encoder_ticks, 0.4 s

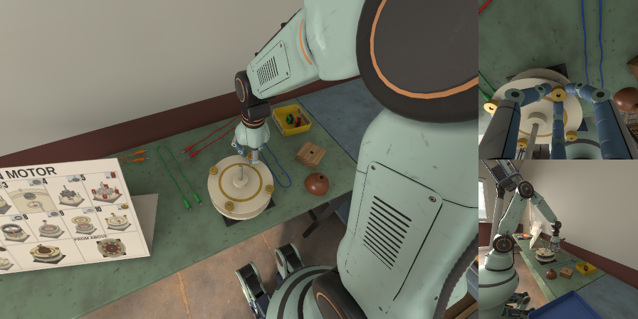R joints 2 5 119 1 44 133, 373 -12 106, 0 0 -100, -71 -71 0, 26, tips 0 -21 147, 18 11 146, -18 10 147. Torso joints 163. Base. Head -25 55. Camera 46 180 623, 52 -24 -82, -42 -91 0
2070,2109,3404,2055,2553,3558,26,0,-21,147,18,11,146,-18,10,147,163,0,0,2048,1763,2673

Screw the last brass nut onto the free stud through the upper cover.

2068,2109,3404,2052,2553,2940,34,0,-26,147,21,12,146,-22,12,147,163,0,0,2048,1762,2672
